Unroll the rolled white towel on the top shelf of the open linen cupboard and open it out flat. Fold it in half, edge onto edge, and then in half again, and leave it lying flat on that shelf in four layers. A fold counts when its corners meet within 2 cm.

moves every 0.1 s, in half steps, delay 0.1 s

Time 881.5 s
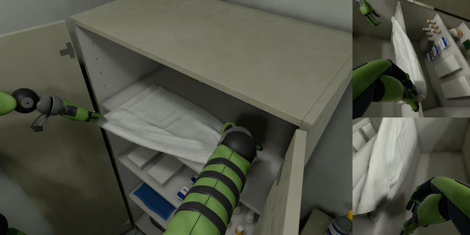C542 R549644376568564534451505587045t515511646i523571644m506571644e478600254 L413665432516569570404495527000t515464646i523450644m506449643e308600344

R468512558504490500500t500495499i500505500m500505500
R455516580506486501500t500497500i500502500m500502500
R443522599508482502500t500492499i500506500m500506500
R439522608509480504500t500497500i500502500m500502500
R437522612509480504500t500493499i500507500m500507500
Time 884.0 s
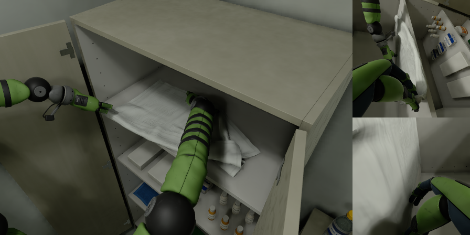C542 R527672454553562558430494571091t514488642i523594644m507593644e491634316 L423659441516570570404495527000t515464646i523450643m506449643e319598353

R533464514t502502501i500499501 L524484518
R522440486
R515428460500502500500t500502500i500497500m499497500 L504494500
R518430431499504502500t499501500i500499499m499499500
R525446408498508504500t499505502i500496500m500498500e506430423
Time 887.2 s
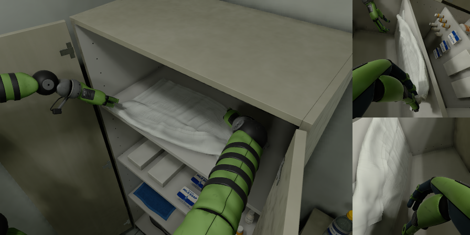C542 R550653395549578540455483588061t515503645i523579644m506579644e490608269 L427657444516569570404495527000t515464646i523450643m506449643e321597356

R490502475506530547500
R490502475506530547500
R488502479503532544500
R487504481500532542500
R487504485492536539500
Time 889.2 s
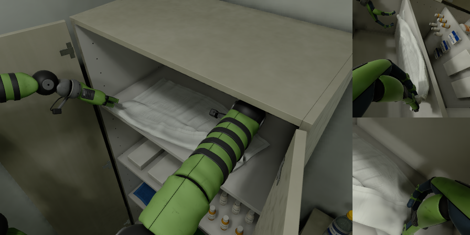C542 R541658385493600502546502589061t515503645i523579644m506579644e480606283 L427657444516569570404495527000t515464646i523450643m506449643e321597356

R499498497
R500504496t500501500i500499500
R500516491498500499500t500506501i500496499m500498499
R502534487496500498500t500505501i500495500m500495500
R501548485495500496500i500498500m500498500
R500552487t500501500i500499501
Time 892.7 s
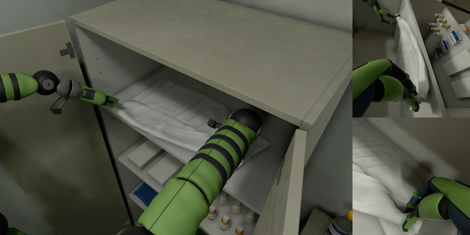C542 R541664381494600497546505588007t515531646i523552643m506554643e479605281 L427657444516569570404495527000t515464646i523450643m506449643e321597356

R470452466
R474460467
R479472474
R487484485
hold
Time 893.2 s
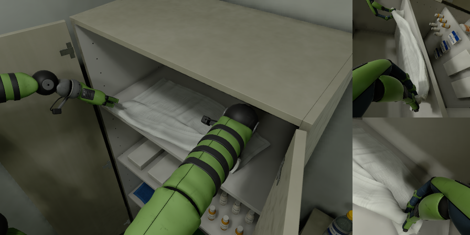C542 R536657376494600497546505589007t515531646i523552643m506554643e476601275 L427657444516569570404495527000t515464646i523450643m506449643e321597356

hold
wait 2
R494498488501502498500 L495500496499498497500
R489496477504504495500 L491500491497494496500
R479494456511510490500 L485504486497490492500
R471494440518514486500 L480504481494488488500
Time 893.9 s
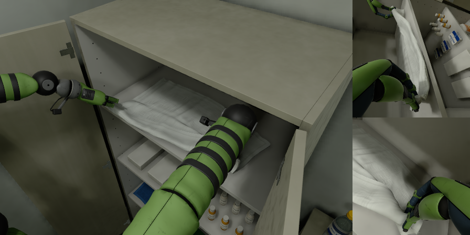C542 R535657374496600498548504588007t515531646i523552643m506554643e474600270 L426657444516570570403496526000t515464646i523450643m506449643e320597355

R464494427521516484500 L475508479493486488500
R463498424522516482500 L475508479491486487500
R465510430519516483500 L476516480493484488500
R468524438516514485500m500495498 L480524481491484487500
R471538450512512488500 L481532484491484487500
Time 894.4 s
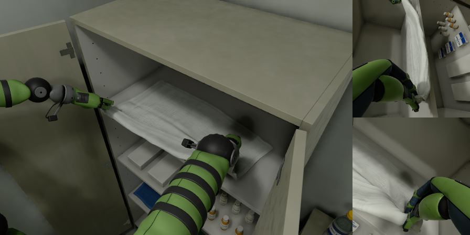C542 R528657360509599513557485581006t514532646i523552644m506554644e467596245 L421660440515572568401506515000t514464646i523450643m506449643e316598350

R473548458511510492500t502514499 L482536487488486488500
R474556463510510494500i499490496 L482540487488486488500
R475558464510508494500 L484542488488486488500
R477558465508508493500 L486542489490486489500
R478552467508508493500 L486538489489486490500
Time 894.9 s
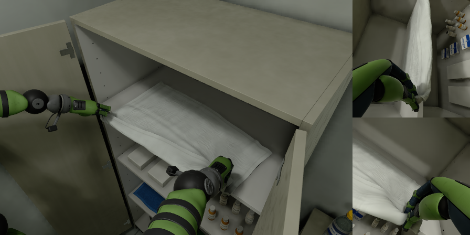C542 R523668352516597520561475575006t514532646i524552644m507555644e466597234 L418669437515576563401516503000t514464646i523450643m506449643e314598349

R480542473507506495500 L487530489491490491500
R485530480506506496500 L491520491494492495500
L496510494497496496500
R495506496 L497504496
hold
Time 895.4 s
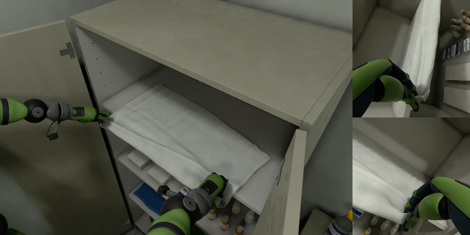C542 R520675348520595523563469571006t514532646i524552644m507555644e465598231 L416674435515579560402521496000t514464646i523450643m506449643e314598348

hold
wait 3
L500498500
hold
hold
hold
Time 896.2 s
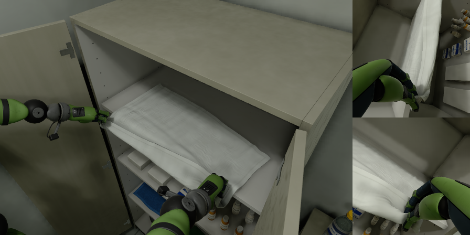C542 R520676348520595523563470571006t514532646i524552644m507555644e465598231 L416674435515579560402521496000t514464646i523450643m506449643e314598349

R494490490 L495484493498498499500
R486480482501502498500 L490468489494498499500
R473462469501504498500e497516447 L480436477488494497500
R463450458500506500500e497522432 L474412467484492497500
R454438449500508500500 L468392460480490495500
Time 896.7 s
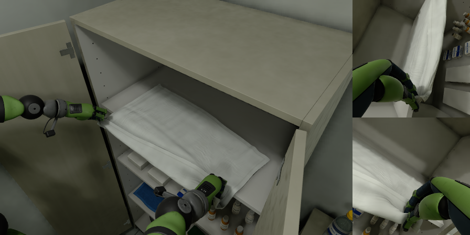C542 R516669343521595523565469569006t514532646i524552644m507555644e464600224 L413664432514582555403522491000t514464646i523450643m506449643e312598342

R451432445500508500500 L468382456478490496500
R453426446500508500500 L465378457478490496500
R455422450500508500500t502514499 L467376458480490495500
R462418455499508502500 L468376460483490494500
R465414458499506502500 L470376461486492493500
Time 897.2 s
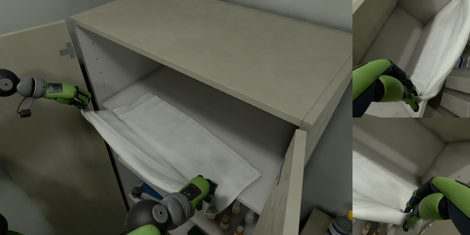C542 R508655333523595522569469566006t514532646i524552644m507555644e463606209 L407641423514589544405524482000t514464646i523450643m506449643e308599329

R467412462499506502500 L469378463486492493500
R469410463500506500500 L472378462487492494500
R470414466500506500500e503514479 L473384465487492494500
R474422467498506499500e503510484 L475394468489492495500
R479440474e504506491 L481418475491494496500
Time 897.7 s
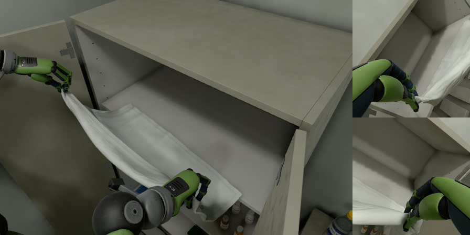C542 R501636325523595520572469562006t514532646i524552644m507555644e462609203 L401614414516592536407526473000t514464646i523450643m506449643e308600324

R485458481 L486444482493496497500
R491478491500502500500 L493470492
hold
hold
hold
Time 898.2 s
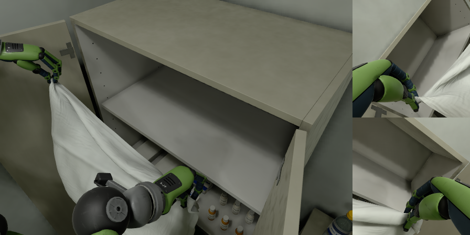C542 R499632323524595520572469562006t514532646i524552644m507555644e462609202 L400609412516593534408526472000t514464646i523450643m506449643e308599324

hold
L498500499
hold
R502500501
hold
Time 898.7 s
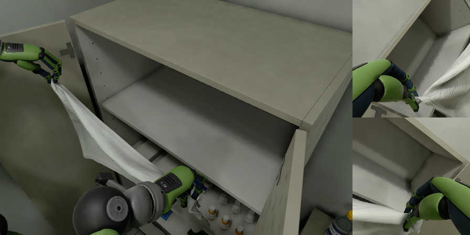C542 R499632323524595520572469562006t514532646i524552644m507555644e462609202 L400609412516593534408527472000t514464646i523450643m506449643e308600324

hold
hold
hold
hold
hold
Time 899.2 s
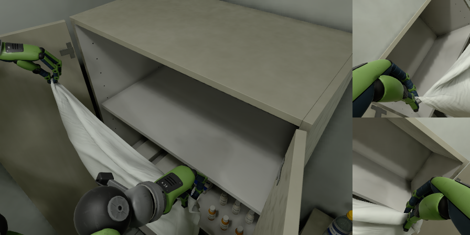C542 R500632323524595520572469562006t514532646i524552644m507555644e462609203 L400609412516593534408527472000t514464646i523450643m506449643e308600324

hold
hold
hold
hold
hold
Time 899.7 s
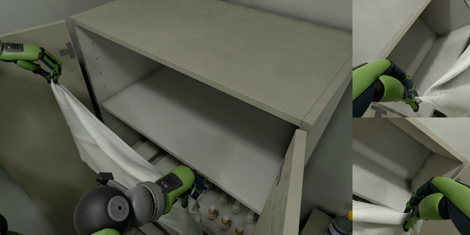C542 R500632323524595520572469562006t514532646i524552644m507555644e462609202 L400609412516593534408527472000t514464646i523450643m506449643e308600324

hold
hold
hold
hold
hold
